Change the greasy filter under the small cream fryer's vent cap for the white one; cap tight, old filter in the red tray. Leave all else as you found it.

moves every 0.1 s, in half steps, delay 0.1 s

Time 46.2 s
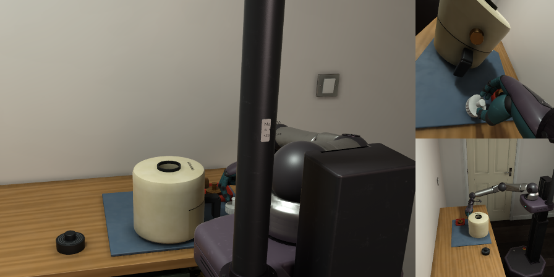C520 R526684627496600501402495518025t515527624i524566625m506567625r490540567l478539560e586615544

Rt500503500i500495500m501495500r500500499
Rt500503500i500495500m501495500
Rt500503500i500495500m500495500
Rt500504500i500495500m500495500
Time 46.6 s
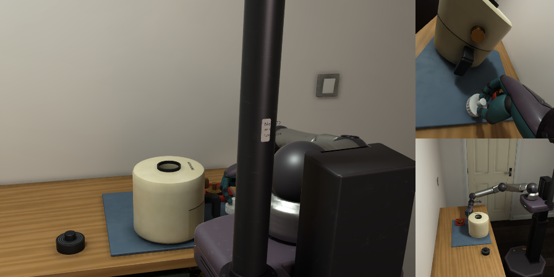C520 R526684627496600501402496518015t515530624i524560625m507560625r490540566l478539560e586615544

Rt500504500i500495500m500495500
Rt500502500m500495500
Rt500499500i500500499m500495500
Rt500503499i499497499m500499499
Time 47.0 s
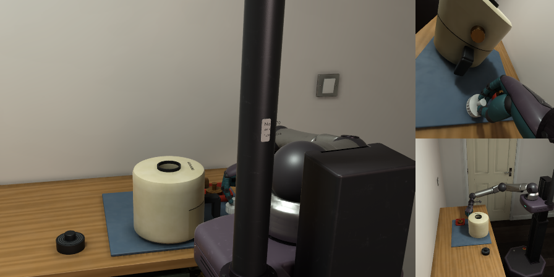C520 R526684627496600501402496518010t515531625i524557626m507556626r490540566l478539560e586615544

R499486496t501509498i499496499m500499499r500500499l501500498
R497466497t501513497i499494499m499498498r500500497
R494434493t501509498l501500497
R490406492m500496498r500500497
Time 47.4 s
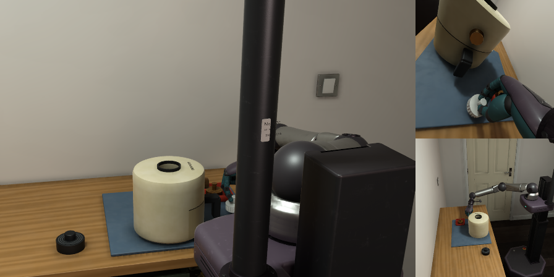C520 R526682627496600501402496518007t515534624i524556626m506555625r490540564l479539558e586614544

R484384487i499493497r500500497l501500497e520444499
R477372483t501508498
R470370479500502500500i498494498r500500497l500500498
R463370474r500501497l500500498
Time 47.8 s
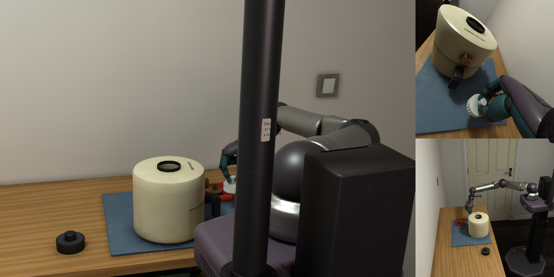C520 R523663626496600501402496518006t515534624i525555625m507554625r490540561l479539555e590605544

R453374469l500500498e509430496
R445380462t502508498r500501497l500501498e500434500
R435388456i499493498l500501498e499438496
R426398451498502500500e493438498
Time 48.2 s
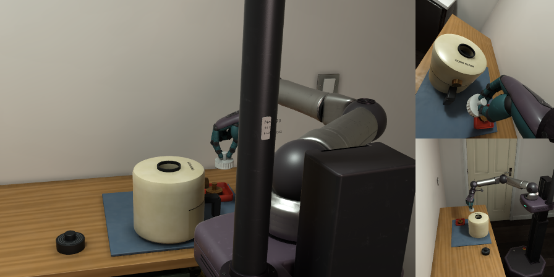C520 R516643621496600501402496519006t515534624i524556626m507554625r490541558l479540553e592593543

R414410443t501507498m499498499r500501499l500501499e486440501
R404430438e479446505
R396450431500502500500e477456506
R391470426
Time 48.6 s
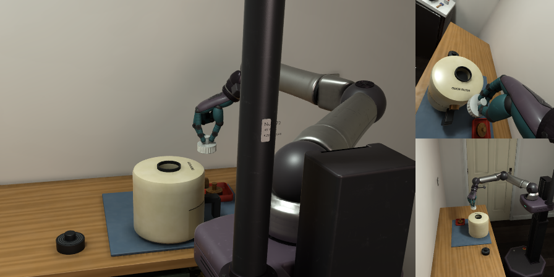C520 R501629612496600501402496520006t514534624i524556626m506554625r490542556l478541551e590583543

R391494428t502508497r499501500
R396516431
R414532443e465496517
R443540461
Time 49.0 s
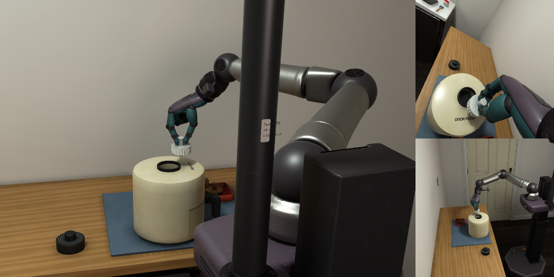C520 R483628601496600501402496521006t515534624i524555626m506554625r490543556l478541551e585577545

R470534479
R489520490t502509498i498493497r500501499l500501500
R497508495
Rt503510498
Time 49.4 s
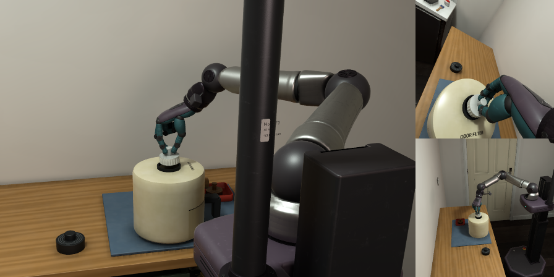C520 R478633598496600501402496521006t515534624i524555626m506554625r490543556l478542551e582578547

Ri498493497
Rm500497499
R501500498t502510497i498492497
R501502498
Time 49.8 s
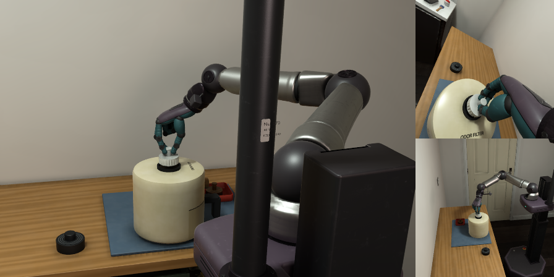C520 R478634598496600501402496521006t515534624i524556626m506554625r490543556l478542551e582578547

R501504496i498491497
R501508496
R501510496
R501514498
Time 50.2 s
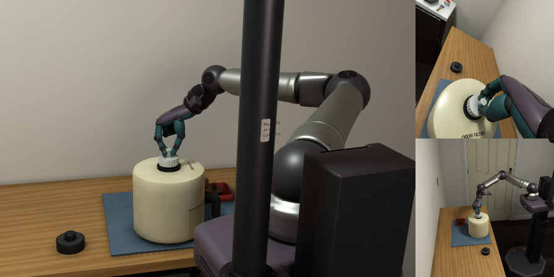C520 R478635597496600501402496521005t515535624i525556626m506554625r490543556l478542551e582578547

R500514498
R500514498
R500512498
R501514498
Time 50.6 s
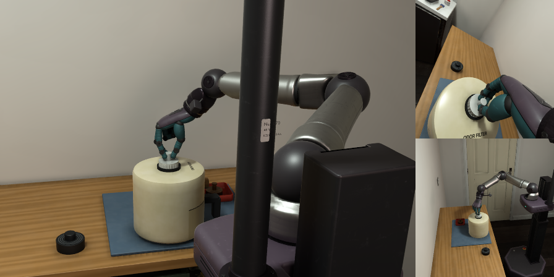C520 R478637597496600501402496521005t515535624i525556626m506554625r490543556l478542551e582579547

R501514498
R501514498
R501514498
R501514498
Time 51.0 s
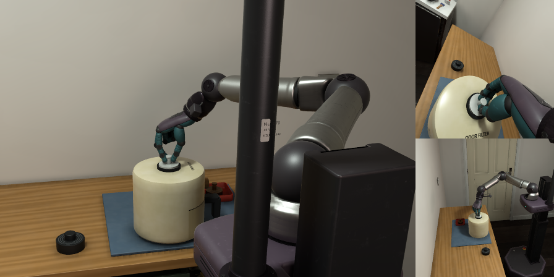C520 R478640597496600501402496521005t515535624i525556626m506554625r490543556l478542551e582580547

R500514498
R500512498
R500512498
R501512498
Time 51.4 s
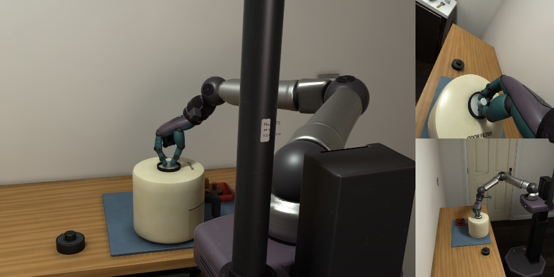C520 R478642597496600501402496521005t515535624i525556626m506554625r490543556l478542551e582581548

R501512498
R501510498
R501498498
hold
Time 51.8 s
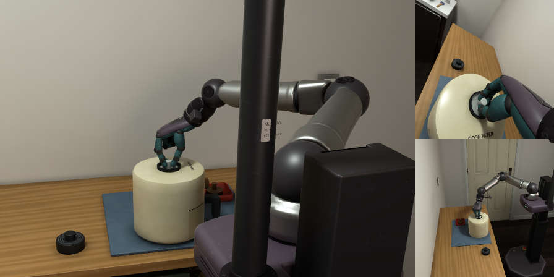C520 R478643597495600501402495521005t515535624i525555626m506554625r490543556l478542551e582582548

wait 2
Rt502510497m501499500
hold
Rt501507498i498493498m500499500
Rt500502499i499498499
R501496498t500499500i500501500m499501499
Rt500497500i500504500m500503499
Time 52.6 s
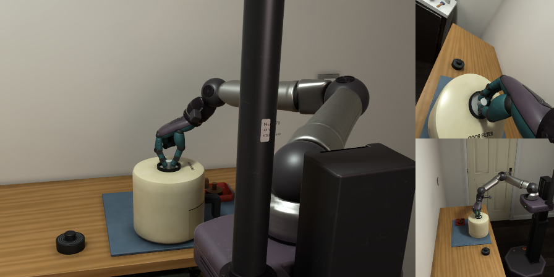C520 R478643597496600501402496521006t515534624i524555626m506555625r490543556l478542551e582582548

Rt501500500i500501500m500501500
R500494498t500498500i500502500m500502500
R500486498t500490500i500512499m500512500r500498502l500499502
R500468498503500503500m500513500r500499503l500499503
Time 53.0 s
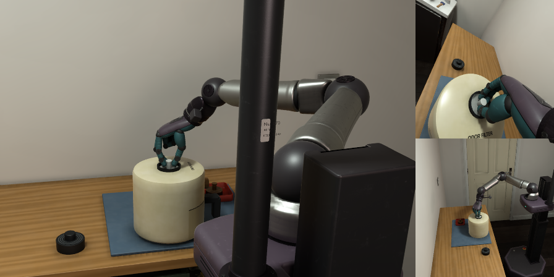C520 R478643597496600501402496521010t515532624i525558626m506556625r490543556l478542551e582581547

R492448494508500506500t500495500i499507500m500507501r500498506l501498506
R468432481516500513500t500495500i499506500m500507500r500500504l501499503
R438428466523500519500t500495500i499507500m500507500r500499502e496462493
R406446454526500522500t500492500i500509500m500510500r500500502l500500502e476464502
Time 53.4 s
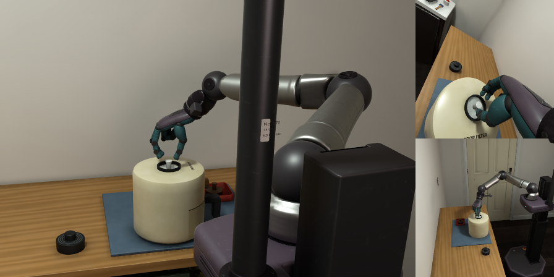C520 R476636597493600504402492521030t515523624i524569625m506568625r490541561l478540556e583578546

R385472446526500522500t500495500i500505500m500506500e454456507
R373500445524498521500t500491500i500509500m500509500r500500502e427450514
R370520444521498517500t500494500i500505500m500506500r500500502l501500501e403436514
R373536445516498513500t500489500i500511500m500511500r500500502e381434511
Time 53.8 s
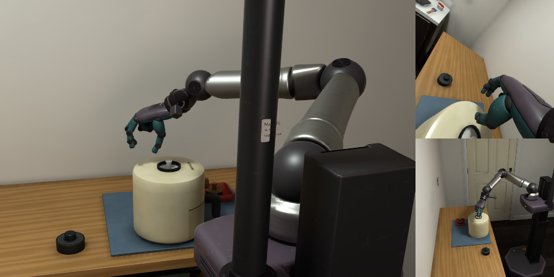C520 R459629590481596519404478518048t515516624i524578625m506578625r490541563l478540558e577570547

R377550446510498508500t500495500i500505500m500505500l501500501e369450512
R384562449504498501500t500488500i500512500m500511500r500499501l500499501e373492520
R389574454499500496500t500495500i500505500m500505500r500499501
R397586458492500492500t500488500i500511500m500512500
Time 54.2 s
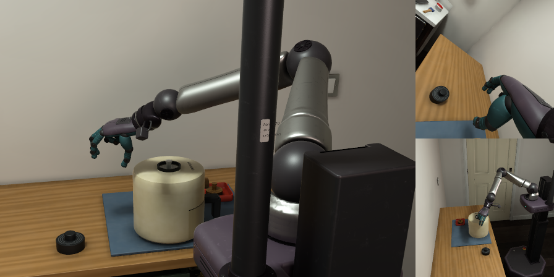C520 R437637582476594525405472515068t515506624i524588625m506588625r490541565l479540559e557562550

R404596464486500487500t500494500i500505500m500506500
R416606470481500482500t500492500i500508500m500508500e388574514
R430616474478500479500i500504500e398592511
R446622481476500477500e414614509
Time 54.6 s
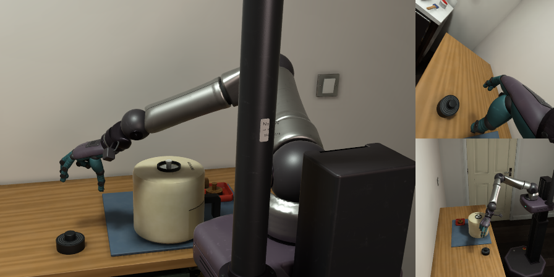C520 R421652576483597519404480517089t514495625i524599626m506598625r490540566l478539559e537571553

R462618487473498476500
R477600491476498479500
R490574494482498484500
R497542497
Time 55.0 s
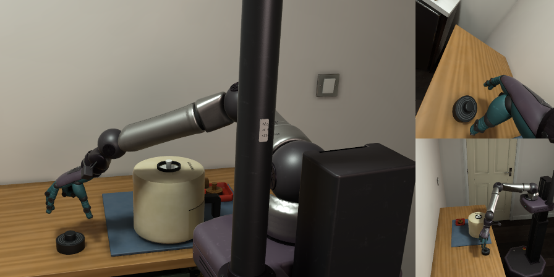C520 R413672573496600504402495518094t514492624i524602626m506601625r490540566l478539559e525590554

hold
hold
hold
R504498499
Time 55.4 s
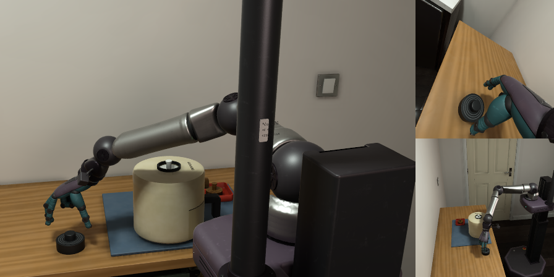C520 R413678573500600500402500518094t514492624i524602626m506601625r490540566l478539559e522594554

hold
hold
R504496501
hold
hold
R504498499
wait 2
R503514497t501501500i500499500
R503532497t501506501i500497500m500497500
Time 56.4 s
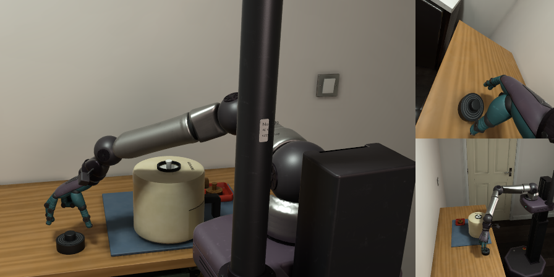C520 R413678573500600500402500518094t515492624i524602626m506601625r490540566l478539559e522594554

R503556495t500504500i500496500m500495500
R501566498t500503500i500499500m500498500l501500500e488548495
R503562497t500512501i500494501m500494500r500500498l501500499e486546495
R503548497500502500500t500501500i500499500m500498500r500500501l501500500e495540495
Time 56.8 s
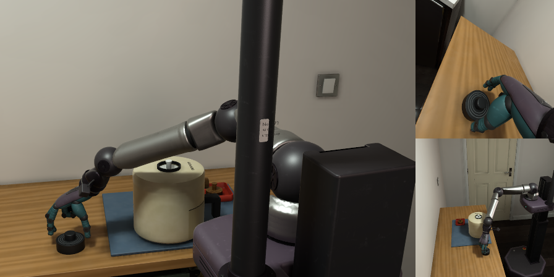C520 R413688573500600500402500518083t515499625i524597626m506597625r490540565l479539559e520601553

R504528499t500509501i500495501m500494500r500500499l500500499e491520496
R503514497t500504499i500494499m500491500r500500501l500500501e493512498
Rt500507499i500491499m500488500
Rt500493499i500497499m501500500
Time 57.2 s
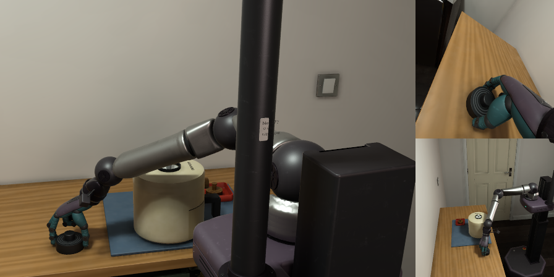C520 R413692572500600500402500518072t515504625i524591626m506591625r490540565l479539559e520603553

R502500500t500507501i500503501m500498500r500500499l500500499
Rt501520500i499500501m500495499r500500497l501500497
Rt501529498i499489501m500485498
Ri499487500m500483498r500500497l501501497
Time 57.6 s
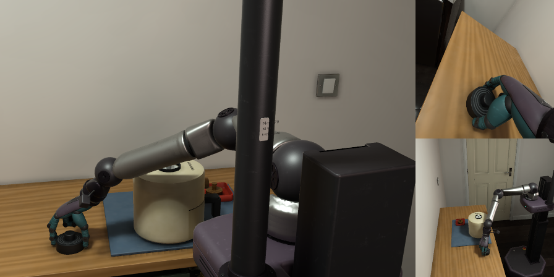C520 R413692573500600500402500518070t516506625i524592626m506591625r490540564l479539558e520603553

Rt500522498m500482498r500500497l501500497
Rt500523498l500500498
Ri499490500r500500497l500500498
R501498498m500484498r500501497l500500498
hold
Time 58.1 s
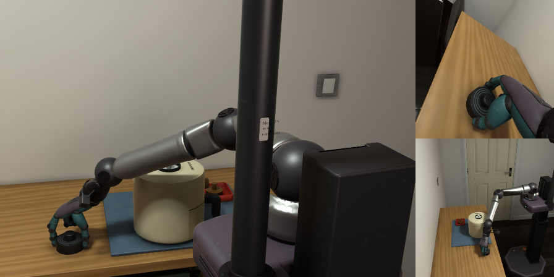C520 R413692573500600500402500518069t516506625i524590626m506589625r490540560l479540554e520603553

Rr500501498l500501498
hold
hold
R506474499500496500500r500501499l500501499
R508446500500490500500
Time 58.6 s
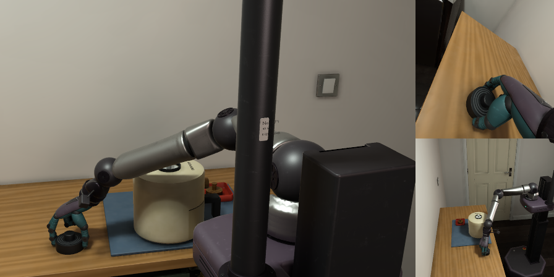C520 R413692572500600500402500518069t516506625i524590626m506589625r490541557l478541552e519603553

R515406502500480500500
R522382505500470500500t499525498r499501499e545476514
R529366509500462500500
R536364512500456500500
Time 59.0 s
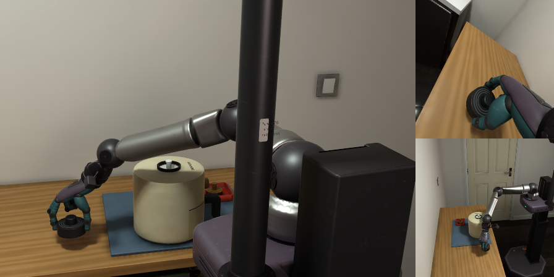C520 R415678573500600500400500507069t515506625i524590626m506589625r490542556l478541551e524599554

R541368514500452500500
R545378515498450500500
R550392518498448500500
R552402520498448500500
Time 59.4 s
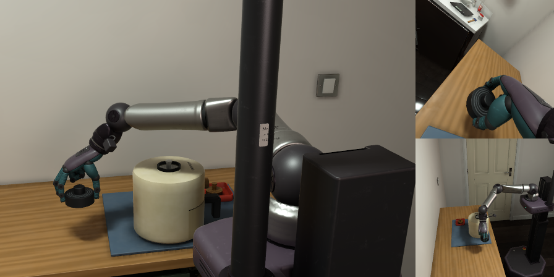C520 R421657576500600500402500480069t515506625i524590626m506589625r490542556l478541551e531594556

R557412521500448500500e502492501
R561418522500450500500
R568426524500450500500
R573434527498450500500
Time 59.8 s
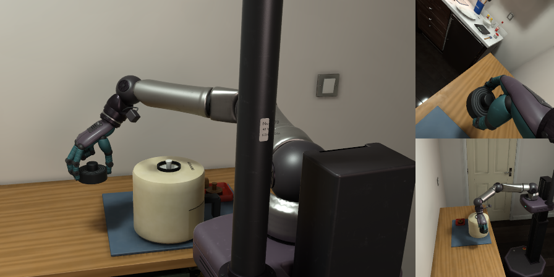C520 R430642579500600501412500453069t515506625i524590626m506589625r490542556l478541551e532592556

R578440530500450498500
R584446530500450498500
R593454534500450498500e489486499
R602460538500450498500
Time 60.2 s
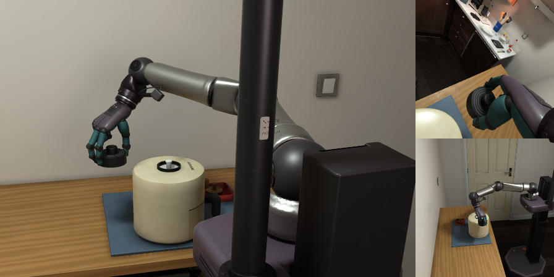C520 R445632585500600500432500427069t515506625i524590626m506589625r490542556l478541551e533588556

R616474545500450498500
R625486547500452498500
R628504548500456500500
R621520546500460500500
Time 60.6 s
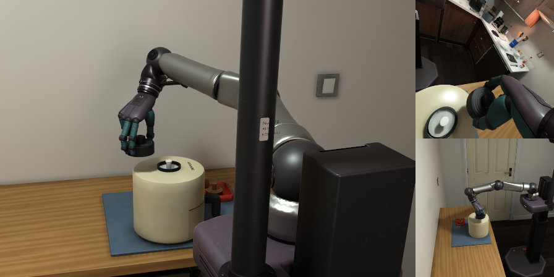C520 R461629592500600500452500412069t515506625i524590626m506589625r490542556l478541551e534586556

R596534538500470498500e508516500
R566538525500478498500e502522500
R536528512
R515514502
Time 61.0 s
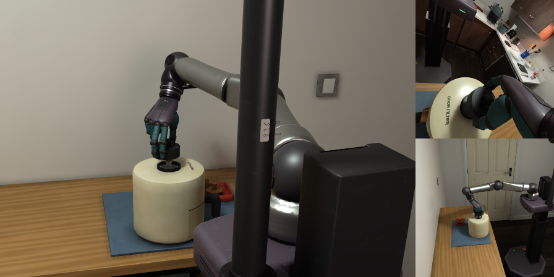C520 R476634598499600500467499406069t515506625i524590626m506589625r490542556l478541551e537588556

hold
Rt501524498
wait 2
R503500497
R503502495
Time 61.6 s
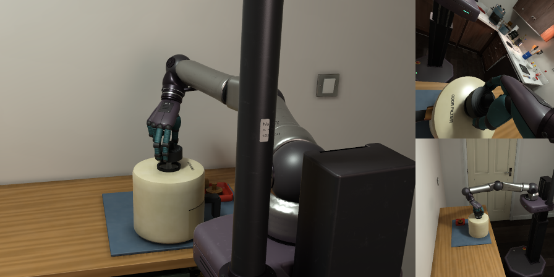C520 R477635598500600500468500405069t515506625i524589626m506589625r490542556l478541551e537589556

R505506495
R503510495
R503512497
R501514498
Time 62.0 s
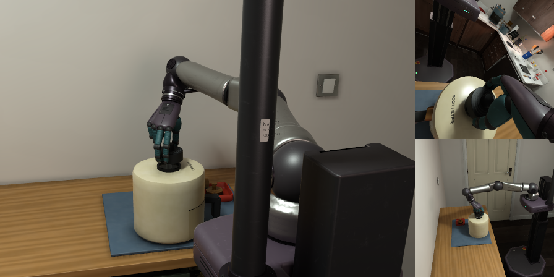C520 R478637598500600500468500405069t515506625i524589626m506589625r490542556l478541551e538590556

R501514498
R501514498
R501512498
R501512498
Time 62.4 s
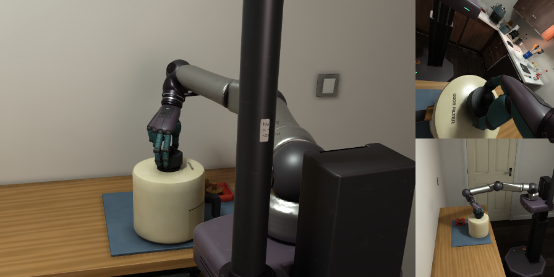C520 R478639598500600500468500405069t515506625i524589626m506589625r490542556l478541551e538591557

R501514498
R503514497
R503512497
hold
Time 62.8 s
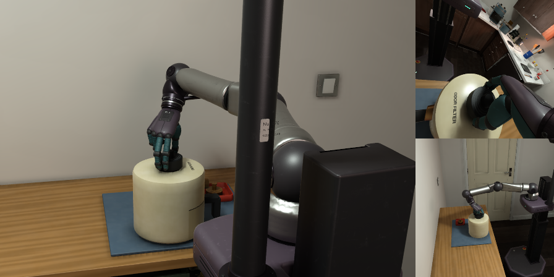C520 R478642598500600500468500405069t515506625i524589626m506589625r490542556l478541551e538592557

R501498498
hold
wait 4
R504500499500508500500
R504500499500522500500
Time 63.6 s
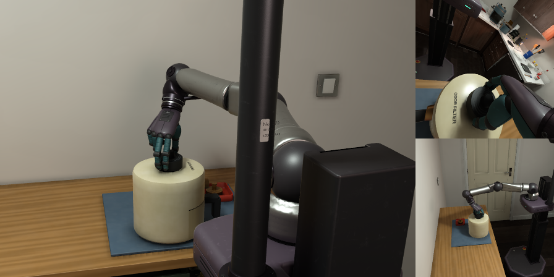C520 R478642598500600500468500405069t515505625i524589626m506589625r490542556l478541551e538592557

R504502499500558500500
R504502499500594500500e623512498
R504502499500624500500
R503502497500636502500
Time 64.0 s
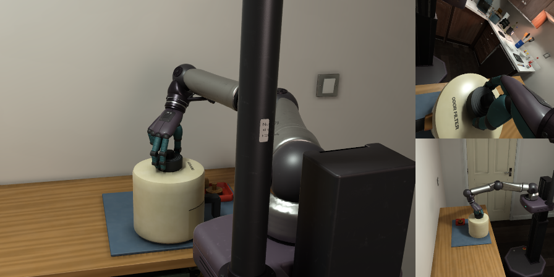C520 R478642598500600500445500416069t515505625i524589626m506589625r490542556l478541551e548592557

R503502497500640502500e654476465
R503502497500640502500e632452459
R503502495500632502500
R501502496500624502500e560396460
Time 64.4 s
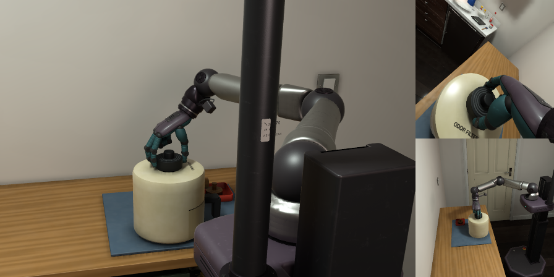C520 R478642598501600500402501479069t515506625i524589626m506589625r490542556l478541551e573589552

R501502496500614502500
R501502496500606502500
R499504494500600500500e420314454
R499506494500596500500e363298440
